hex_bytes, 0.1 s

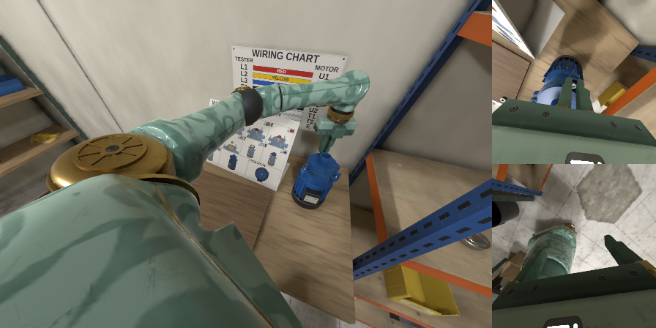R 329 612 -202, 0 100 -1, 47 -1 -88, 110. L 281 385 449, 0 100 -1, 100 0 -2, 9. Base. Head 55 46. Camera 599, 0 72 69, 100 0 0

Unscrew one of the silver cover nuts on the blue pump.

8008008008008008000008008008008027FF8A5CA2800800800800800
